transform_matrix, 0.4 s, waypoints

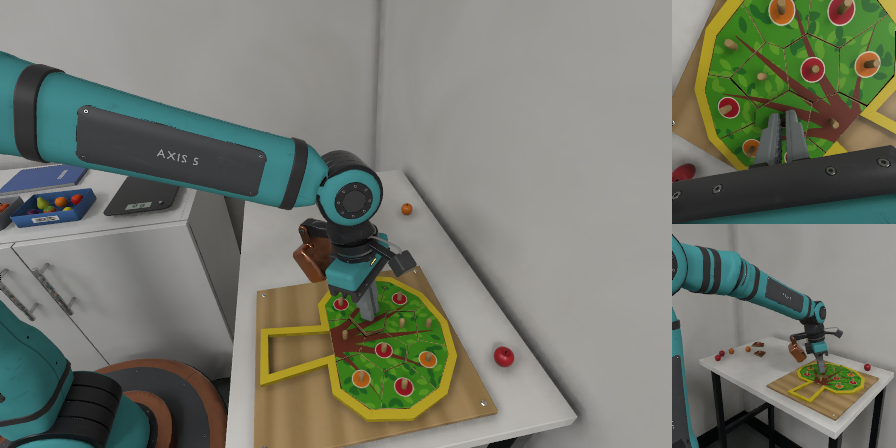R 548 -285 39, 6 -19 -98, -95 -32 0, 7. Base. Camera 299 -536 483, 48 64 -60, 78 -62 -4
matrix: 0.319 -0.946 0.060 0.548 -0.927 -0.325 -0.187 -0.285 0.196 0.004 -0.981 0.039; gripper: 0.007
base: 0.000 0.000 0.000

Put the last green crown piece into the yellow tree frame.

matrix: 0.308 -0.950 0.060 0.547 -0.931 -0.313 -0.188 -0.285 0.197 0.002 -0.980 0.032; gripper: 0.000
base: 0.000 0.000 -0.001
